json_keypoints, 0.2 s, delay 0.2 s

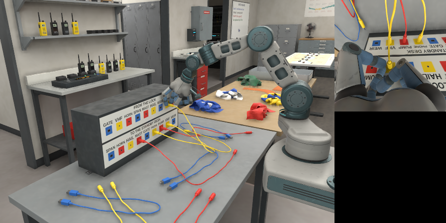R 685 -94 188, 51 -3 -86, 65 67 36, 35, tips 0 -25 127, -23 0 99, 0 29 155, -30 0 156. Base. Camera -8 963 571, 54 -78 -31, -83 -56 -2
{"arm": {"points": [624.2, -90.8, 291.6, 667.6, -112.5, 178.5, 703.3, -75.6, 198.5], "thumb": [0.0, -24.6, 127.0], "index": [-23.4, 0.0, 98.5], "middle": [0.0, 29.4, 155.1], "ring": [-30.2, 0.0, 156.4]}, "base": [0.0, 0.0, 0.000]}

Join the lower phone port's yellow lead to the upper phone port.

{"arm": {"points": [618.1, -92.0, 289.6, 662.0, -112.7, 176.5, 696.7, -75.5, 196.4], "index": [-23.4, 0.0, 98.4], "middle": [0.0, 28.4, 157.0], "ring": [-28.4, 0.0, 157.1]}, "base": [0.1, 0.0, 0.000]}
